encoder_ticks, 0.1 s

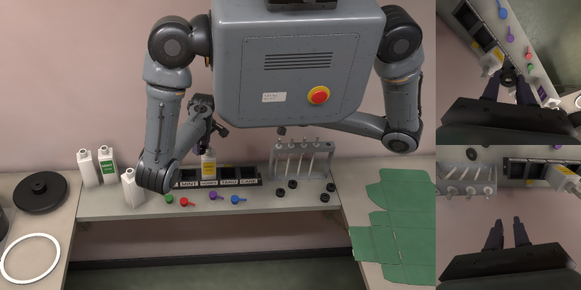R joints -2 26 -57 114 26 -71 24, 348 -65 304, 44 10 -89, -20 98 1, 24. L joints -20 12 -23 109 16 -84 53, 298 184 242, 7 6 -100, -67 74 0, 35. Torso joints 764. Base. Camera -805 222 1336, 71 -7 -70, -8 -100 1
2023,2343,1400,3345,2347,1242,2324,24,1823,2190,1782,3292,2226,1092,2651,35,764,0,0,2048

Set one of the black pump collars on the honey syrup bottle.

2023,2344,1400,3346,2346,1242,2324,24,1897,2205,1713,3294,2290,1021,2749,0,764,0,0,2048
